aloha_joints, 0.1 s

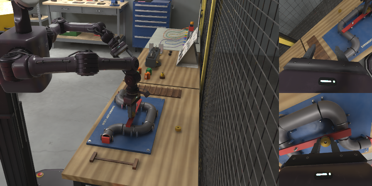R joints 96 8 -113 65 -72 15 -3, 566 -46 75, -1 0 -100, -48 -88 0, 32. L joints 72 90 -70 113 -42 6 -128, 556 334 238, 66 -39 -64, -73 -55 -42, 67. Torso joints 743. Base. Camera 523 -1260 818, 6 89 -45, 100 -5 2
[1.255, 1.570, -1.215, 1.968, -0.734, 0.108, -2.226, 0.61, 1.683, 0.139, -1.973, 1.138, -1.262, 0.269, -0.057, 0.30, 0.743, 0.000, 0.000, 0.000]

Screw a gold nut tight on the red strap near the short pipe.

[1.254, 1.570, -1.216, 1.969, -0.733, 0.106, -2.227, 0.61, 1.677, 0.139, -1.965, 1.128, -1.272, 0.259, 0.396, 0.00, 0.743, 0.000, 0.000, 0.000]
